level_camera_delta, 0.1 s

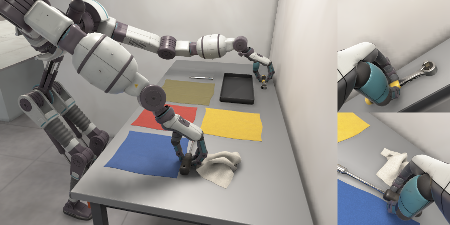R 64 555 779, 0 100 1, 97 0 -23, 20, tips 22 40 152, 29 79 154, 6 82 154. L 562 550 1563, 18 98 -6, -95 19 26, 14, tips 22 -44 152, 30 -77 154, 6 -80 155. Base. Camera 1435, 0 44 90, 100 0 0

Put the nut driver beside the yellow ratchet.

R500499499500500500485t503530488i500480493m500487496 L500499500500500500486t503474490i499520493m500512495
